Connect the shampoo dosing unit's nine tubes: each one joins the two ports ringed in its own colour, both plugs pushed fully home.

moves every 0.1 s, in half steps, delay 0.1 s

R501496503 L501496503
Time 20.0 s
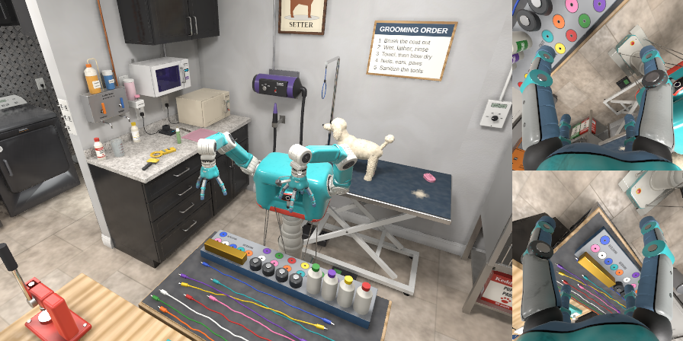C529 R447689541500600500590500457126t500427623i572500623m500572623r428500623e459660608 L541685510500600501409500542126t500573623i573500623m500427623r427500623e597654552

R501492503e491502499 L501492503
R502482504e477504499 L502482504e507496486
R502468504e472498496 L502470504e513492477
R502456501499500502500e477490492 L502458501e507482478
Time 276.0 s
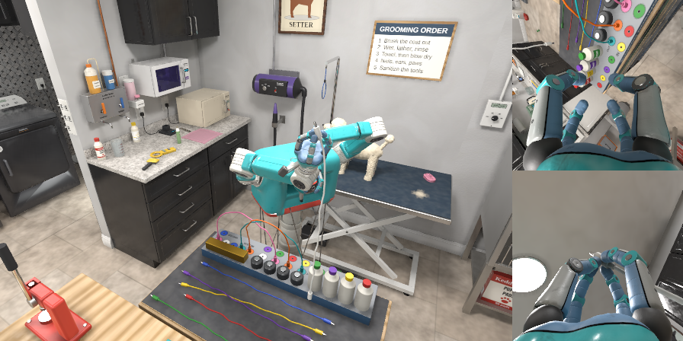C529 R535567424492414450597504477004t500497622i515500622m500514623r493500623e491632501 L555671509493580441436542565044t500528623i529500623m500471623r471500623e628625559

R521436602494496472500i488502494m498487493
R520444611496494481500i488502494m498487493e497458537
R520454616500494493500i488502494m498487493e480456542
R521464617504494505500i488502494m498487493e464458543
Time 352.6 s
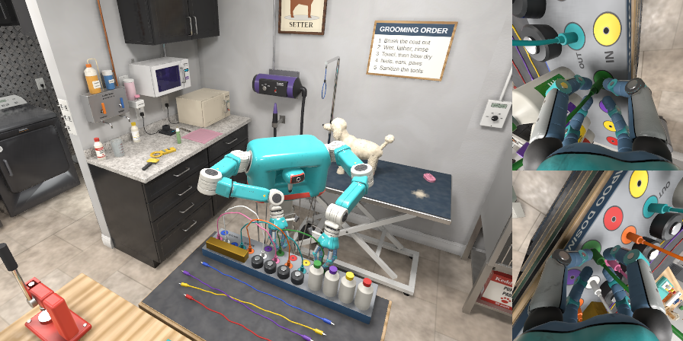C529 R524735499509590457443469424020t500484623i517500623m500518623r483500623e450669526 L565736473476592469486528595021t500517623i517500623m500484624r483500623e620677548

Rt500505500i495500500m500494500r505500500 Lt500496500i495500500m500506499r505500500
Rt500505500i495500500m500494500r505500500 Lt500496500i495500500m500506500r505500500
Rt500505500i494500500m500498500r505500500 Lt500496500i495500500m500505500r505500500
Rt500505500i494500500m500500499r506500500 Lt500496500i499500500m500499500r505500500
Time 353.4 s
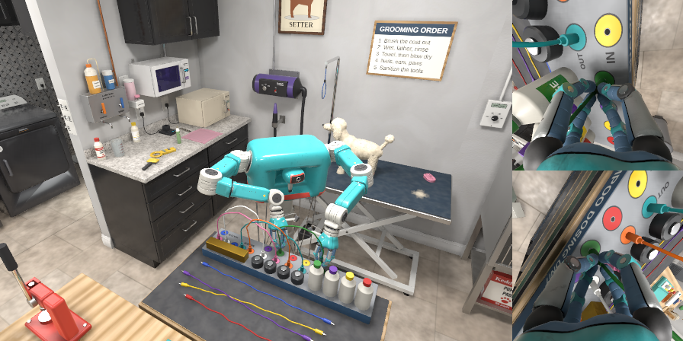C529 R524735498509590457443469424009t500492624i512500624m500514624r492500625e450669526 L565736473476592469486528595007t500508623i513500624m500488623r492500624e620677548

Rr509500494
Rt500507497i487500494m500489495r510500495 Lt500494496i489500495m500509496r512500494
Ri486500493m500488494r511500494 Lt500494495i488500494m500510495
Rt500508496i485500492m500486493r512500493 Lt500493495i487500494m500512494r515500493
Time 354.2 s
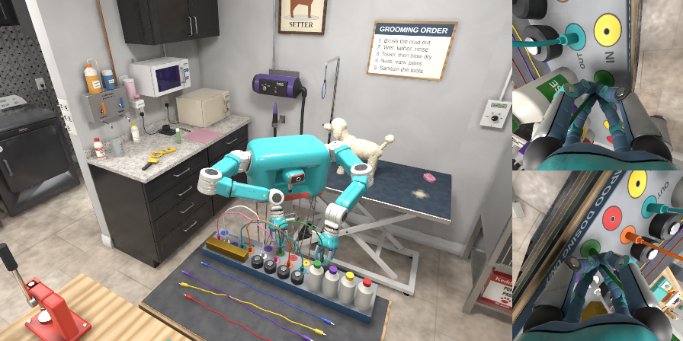C529 R524735498509590457443469424003t500495622i509500624m500511623r493500623e450669526 L565736473476592469486528595003t500505622i511500623m500489623r494500624e620676548

Rt500511493i479500487m500480488r519500488 Lt500489494i482500490m500516491r520500488
Rt500512492i478500485m500479487r520500487 Lt500488493i481500489m500517490r521500487
Ri477500485m500478486r521500486 Lt500488492i480500488m500519488r522500485
Rt500513491i476500483m500477485r522500484 L500500500t500487491i479500486m500520487r523500484
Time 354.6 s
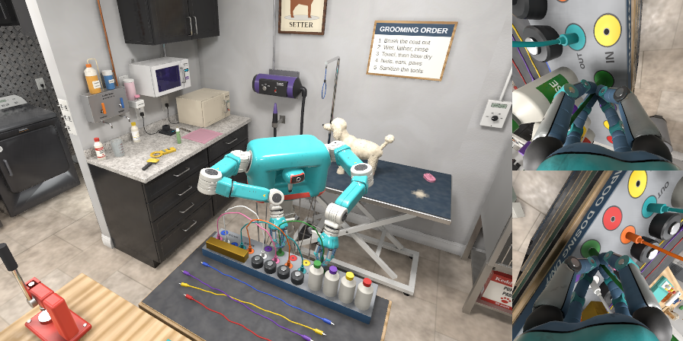C529 R524735499509590457443469424002t500496622i509500624m500511623r493500623e450669526 L565736474476592469486528595002t500505623i510500623m500490623r494500624e620676548

Rt500514490i475500482m500476484r523500483 L502508501t500486491i478500486m500521487r524500483
Rt500515490i474500481m500475483r524500482 L503518502t500486491i477500485m500522486r526500482
Rt500516489i473500480m500474482r525500481 L503530502502500501500t500485490i476500484m500523485r526500481
R500500500i472500479m500473481r526500480 L500536500t500484489i475500482m500524483r527500479
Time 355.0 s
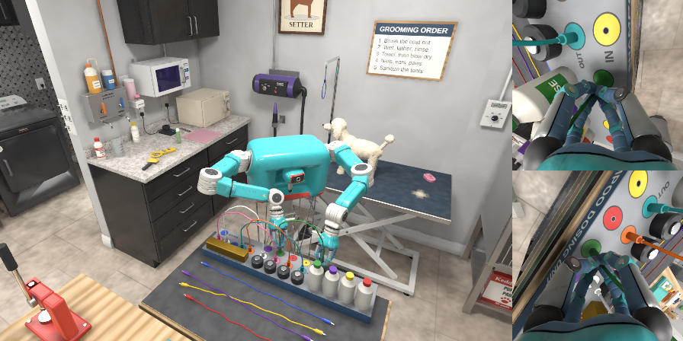C529 R524735499508590457443469424002t500496622i509500624m500511623r493500623e450669526 L566736474476592468485529595001t500504622i510500623m500490623r494500624e621677548

R501508498t500517488i471500478m500472480r527500479 L498536499i474500482m500525483r528500479
R504518498t500518487i470500477m500471479r528500478 L497532501t500483488i473500481m500526482r529500478
R502528497i469500476m500470478r529500477 L499522502t500482487i472500479m500527480r530500476
R501534496t500518486i468500475m500470477r529500476 L499514502i471500478m500528479r531500475
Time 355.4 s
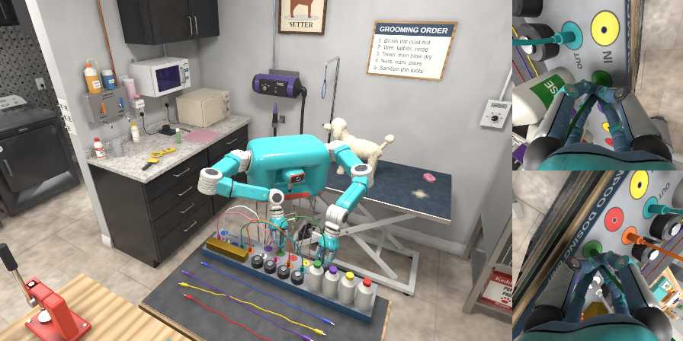C529 R525736499509590456443469424001t500496622i509500624m500511623r493500623e450670526 L566738474475591468485529594001t500504622i510500623m500490622r494500623e621678548

R499534497 L500508500t500481486i470500477m500529478r532500474
R498530496 L500504500
R498518499
R498512499 Lr532500473
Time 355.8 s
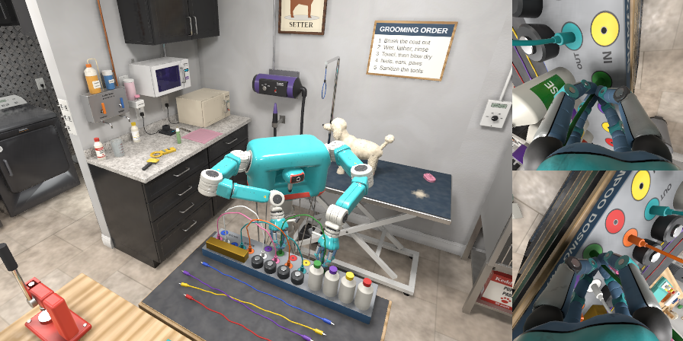C529 R525737499509589456443468424001t500497621i509500624m500511623r493500622e450671526 L566737474476592469485528595000t500504622i510500623m500490622r494500624e621678548

R498506499 Lt500481486
R498502499
hold
hold
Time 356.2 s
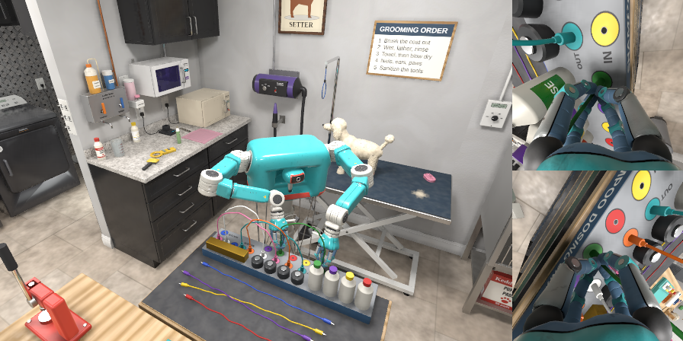C529 R525737499509590457443469424000t500497621i509500623m500511623r493500622e450670526 L566737474476592469485528595000t500504622i510500623m500490622r494500624e621678548

hold
hold
hold
R499500502t500516488i469500476r528500478 L499500502t500482487i471500478m500528479r531500474
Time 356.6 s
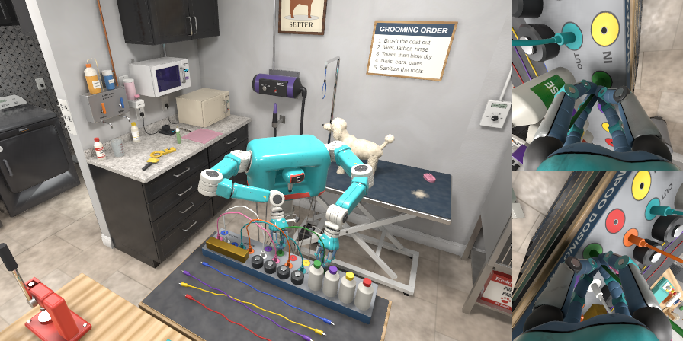C529 R525737499509590457443469424000t500497621i509500623m500511623r493500622e450670526 L566737474476592469485528595000t500504622i510500623m500490622r494500624e621678548

R499496502t500507494i480500485m500480486r518500487 L499498502t500493493i482500487m500517488r519500485
Rt500491500i499500496m500498496r498500497 L501496503t500512499i504500497m500496497r495500496
Rt500481503i513500500m500510500r485500501 Lt500521501i518500500m500482501r479500499
Rt500482503i514500500m500512500r485500501 L501496503t500523502i520500500m500480501r478500500
